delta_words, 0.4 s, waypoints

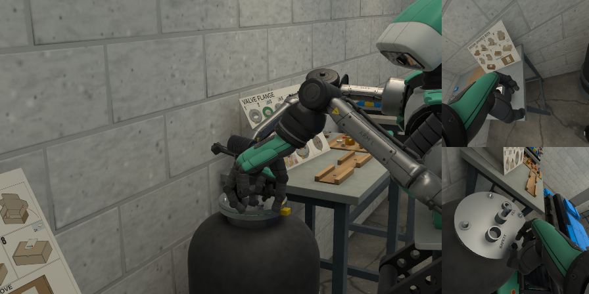R 96 532 1362, -2 100 2, 63 0 78, 12, tips 17 28 106, 17 66 108, 7 43 67, -10 42 58, -22 41 53. L 57 336 862, 1 100 1, 98 -1 -18, 44, tips 15 -17 125, 24 -76 125, 6 -77 125, -10 -40 66, -22 -39 60. Base. Camera 567, -1 26 97, 100 3 0

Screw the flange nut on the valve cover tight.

R right 0 ccw 46 open 1t500500500i500501499m499500507r500499506l500499505 L away 2 tipaway 0 close 1t500500500r500500500l500500499 B500500500
